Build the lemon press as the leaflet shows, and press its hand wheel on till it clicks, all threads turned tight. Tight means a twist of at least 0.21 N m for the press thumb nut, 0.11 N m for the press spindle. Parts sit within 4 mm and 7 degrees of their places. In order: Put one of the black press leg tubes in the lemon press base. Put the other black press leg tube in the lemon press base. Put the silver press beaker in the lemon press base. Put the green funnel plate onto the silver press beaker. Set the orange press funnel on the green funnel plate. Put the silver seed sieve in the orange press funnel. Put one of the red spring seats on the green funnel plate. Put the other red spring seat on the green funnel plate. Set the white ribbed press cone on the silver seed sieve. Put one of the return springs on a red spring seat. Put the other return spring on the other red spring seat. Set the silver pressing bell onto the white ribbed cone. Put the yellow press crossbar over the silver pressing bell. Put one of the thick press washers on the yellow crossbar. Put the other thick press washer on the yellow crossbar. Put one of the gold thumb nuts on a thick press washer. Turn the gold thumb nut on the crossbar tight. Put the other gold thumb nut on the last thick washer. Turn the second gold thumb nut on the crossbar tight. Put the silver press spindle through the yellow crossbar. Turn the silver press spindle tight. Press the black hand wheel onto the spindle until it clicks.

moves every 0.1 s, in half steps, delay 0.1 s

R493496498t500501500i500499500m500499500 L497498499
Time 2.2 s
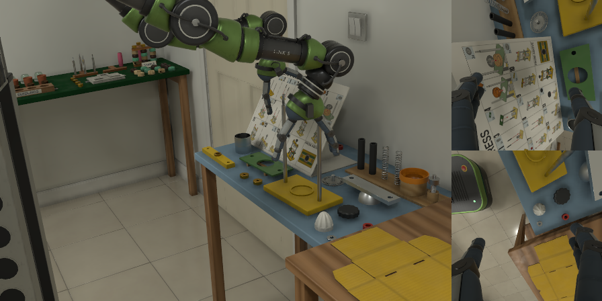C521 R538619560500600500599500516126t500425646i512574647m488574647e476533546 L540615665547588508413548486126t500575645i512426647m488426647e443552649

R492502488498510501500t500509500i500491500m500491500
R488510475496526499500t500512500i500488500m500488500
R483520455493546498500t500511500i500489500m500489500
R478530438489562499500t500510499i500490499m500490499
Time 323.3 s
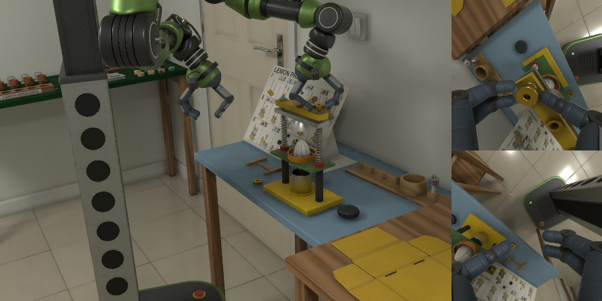C521 R478605595500600500402500521042t500470630i512529631m488529631e448537515 L553603593516599500401516505031t500525629i512477630m488477630e493524640

L494498502498348501500
L495498504498348501500
L494498502498348501500
L494498502498348501500
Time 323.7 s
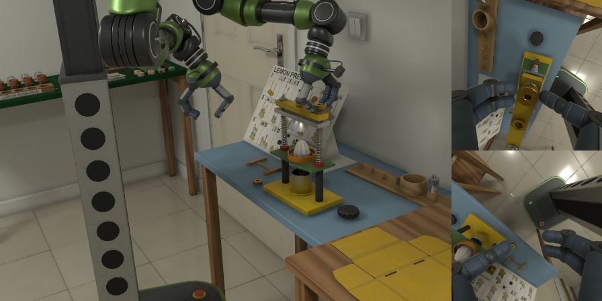C521 R478605595500600500402500521042t500470630i512529631m488529631e448537515 L553603593512599512431516430031t500525629i512477630m488477630e488532645

L494498502498348501500
L496498499498348501500
L496498499498348501500
L497498499497360499500
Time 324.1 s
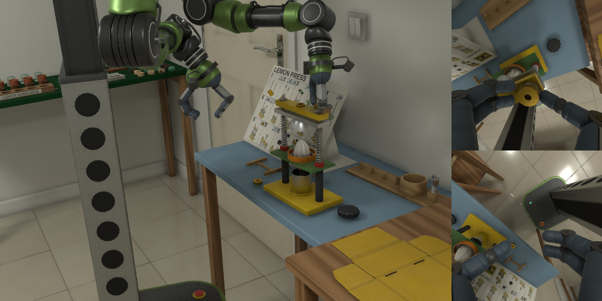C521 R478605595500600500402500521042t500470630i512529631m488529631e448537515 L552603593499599516506517402032t500525629i512477630m488477630e481539650

L497498499497384499500
L497498499497418499500
L497498499
L497498499499480498500
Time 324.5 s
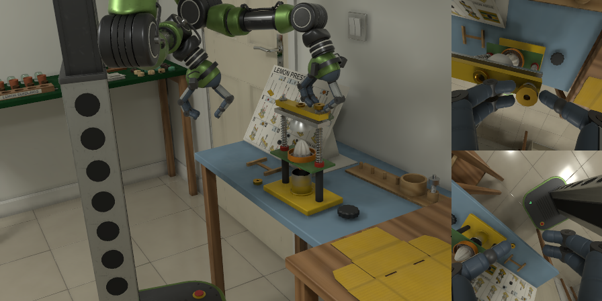C521 R478605595500600500402500521042t500470630i512529631m488529631e448537515 L552603593490599512562515423032t500525629i512477630m488477630e477542650

hold
hold
L497498503
Lt500496500i500504500m500504500
L497500503500502500500t500490500i500505500
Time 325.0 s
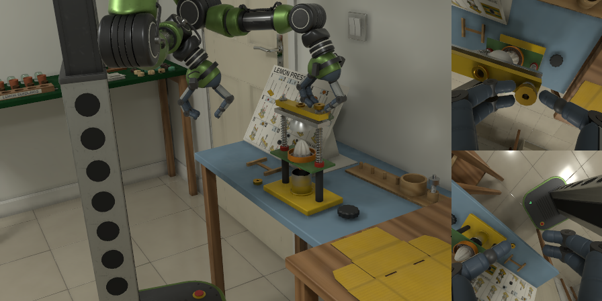C521 R478605595500600500402500521042t500470630i512529631m488529631e448537515 L552603593490599511566515426032t500525629i512477630m488477630e476542650

L497500503500504500500m500504500
L497500503500506500500t500501500i500505500m500504500
L495500504500510500500i500505500m500500501
L495500504500528500500t500497498i500501499m500501499
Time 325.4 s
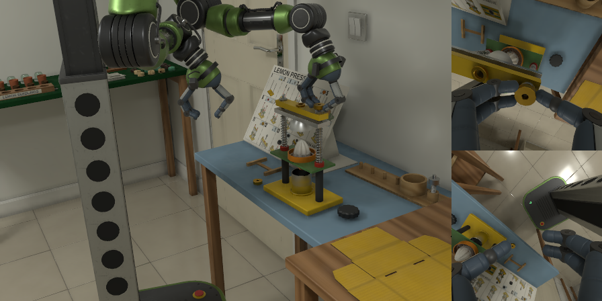C521 R478605595500600500402500521042t500470630i512529631m488529631e448537515 L552603593490599511565515425023t500520630i512481631m488480631e476542650

L496498501500552500500t500491497i500501499m500503499
L496498501501586502500t500488496i500502498m500505498
L494500502500618500500i500504498m500505498
L495498504500638500500
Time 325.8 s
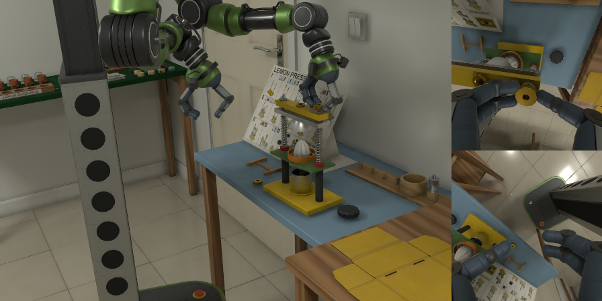C521 R478605595500600500402500521042t500470630i512529631m488529631e448537515 L552603593492599513551515415022t500521629i512482630m488481630e477541650

L495498504498650501500
L496498506498652501500
L496498506498654501500
L496498506498654501500
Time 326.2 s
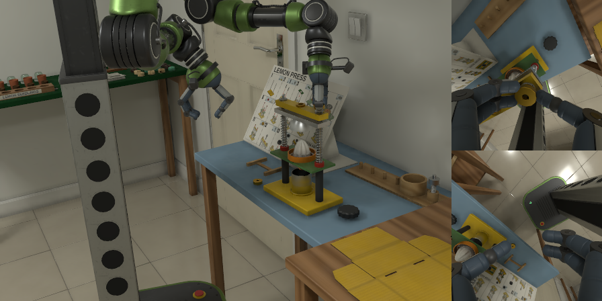C521 R478605594500600500402500521042t500470630i512529631m488529631e448537515 L552603593505599516471517406021t500520629i512483630m488481630e483537649

L496498506499652503500
L497498505499652503500
L498498507501652502500
L498498507501654502500
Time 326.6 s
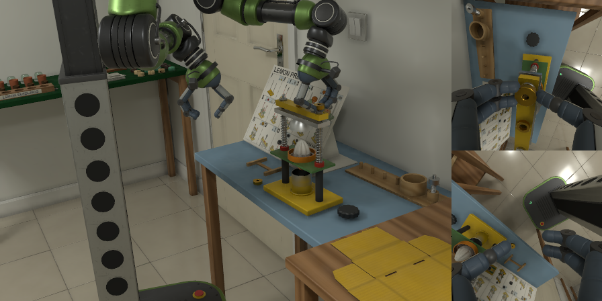C521 R478605595500600500402500521042t500470630i512529631m488529631e448537515 L552603592515599507411516458021t500520629i512483630m488481630e489530644

L498498507501654502500
L500498506503652501500
L500498506503652501500
L499498504502652499500
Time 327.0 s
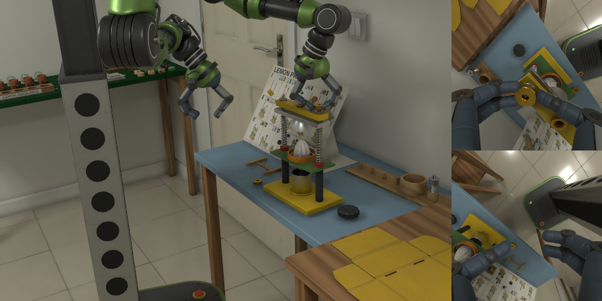C521 R478605595500600500402500521042t500470630i512529631m488529631e448537515 L552603592515599495406516529021t500519629i512483630m488481630e492523639

L501498504502654499500
L501498504502654499500
L501498504502654499500
L501498502502654499500
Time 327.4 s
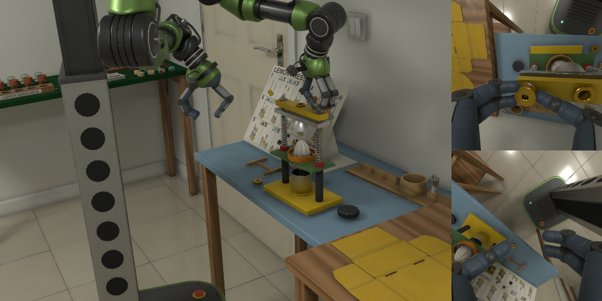C521 R478605595500600500402500521042t500470630i512529631m488529631e448537515 L552603592506599485459516590021t500519629i512482630m488481630e489525637

L501498502501654497500i500505498m500506497
L500498500501654497500
L500498500501654496500
L498498501501654496500
